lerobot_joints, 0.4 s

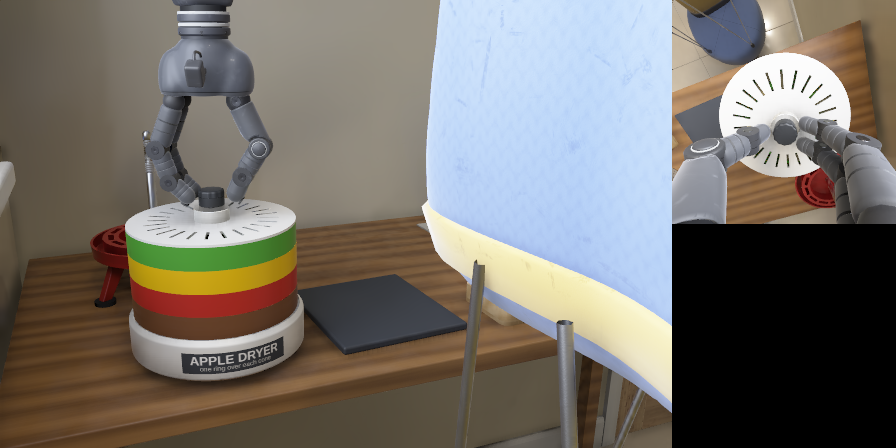R joints 103 5 -107 106 -71 7 131, 622 164 218, 1 1 -100, 50 87 1, 35, tips 0 -30 176, 15 28 178, -15 28 178. Torso joints 768. Base. Camera -141 389 400, 85 -44 -28, -46 -89 0
{"j1.pos": 103.1, "j2.pos": 4.7, "j3.pos": -107.3, "j4.pos": 106.2, "j5.pos": -70.8, "j6.pos": 7.3, "j7.pos": 130.7, "grip.pos": 23, "thumb_x.pos": 0.0, "thumb_y.pos": -29.6, "thumb_z.pos": 176.5, "index_x.pos": 15.2, "index_y.pos": 28.2, "index_z.pos": 177.5, "middle_x.pos": -15.2, "middle_y.pos": 28.1, "middle_z.pos": 178.0, "t1.pos": 767.9, "forward.pos": 0.0, "left.pos": 0.0, "turn_left.pos": 0.0}

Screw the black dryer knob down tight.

{"j1.pos": 106.3, "j2.pos": 3.8, "j3.pos": -111.2, "j4.pos": 106.3, "j5.pos": -65.9, "j6.pos": 9.8, "j7.pos": 86.0, "grip.pos": 23, "thumb_x.pos": 0.0, "thumb_y.pos": -29.1, "thumb_z.pos": 176.4, "index_x.pos": 15.2, "index_y.pos": 28.4, "index_z.pos": 177.5, "middle_x.pos": -15.2, "middle_y.pos": 27.8, "middle_z.pos": 178.0, "t1.pos": 768.2, "forward.pos": 0.0, "left.pos": 0.0, "turn_left.pos": 0.0}
